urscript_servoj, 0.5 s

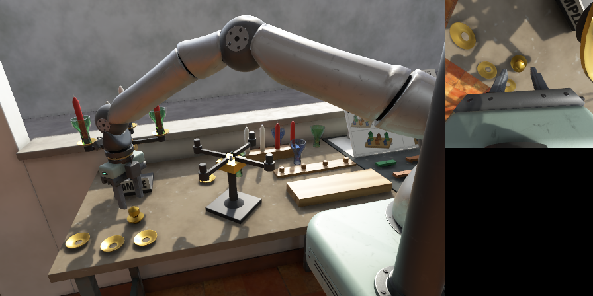R joints -48 63 19 61 -19 60 17, 405 570 77, 0 0 -100, 77 -64 0, 50. Torso joints 469. Base. Camera -282 416 488, 91 -14 -40, -18 -98 -7
servoj([-0.8422, 1.0934, 0.3281, 1.0578, -0.3400, 1.0388, 0.3014])
rq_move(140)
set_torso([0.469])
set_base([0.000, 0.000, 0.0000])

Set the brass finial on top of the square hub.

servoj([-0.8504, 1.1604, 0.3145, 1.0409, -0.3479, 0.9861, 0.3032])
